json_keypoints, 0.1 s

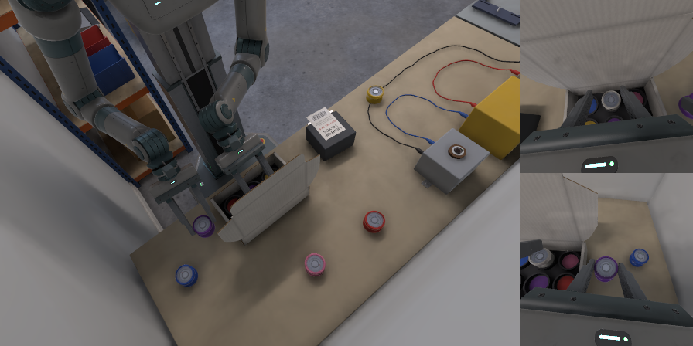R 416 -287 100, 67 -8 -74, -12 -99 -1, 56. L 462 -90 105, 67 0 -75, 0 -100 0, 66. Base. Camera 818 -243 908, -45 19 -87, 60 79 -14
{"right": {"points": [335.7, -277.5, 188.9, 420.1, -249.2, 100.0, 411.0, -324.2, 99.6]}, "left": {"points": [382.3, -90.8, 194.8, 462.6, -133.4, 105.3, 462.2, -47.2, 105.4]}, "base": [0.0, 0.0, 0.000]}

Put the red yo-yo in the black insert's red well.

{"right": {"points": [351.0, -238.2, 220.8, 433.8, -209.2, 131.9, 428.4, -278.5, 131.4]}, "left": {"points": [381.4, -34.9, 217.7, 458.8, -80.9, 127.4, 462.1, 5.3, 127.6]}, "base": [0.0, 0.1, 0.000]}
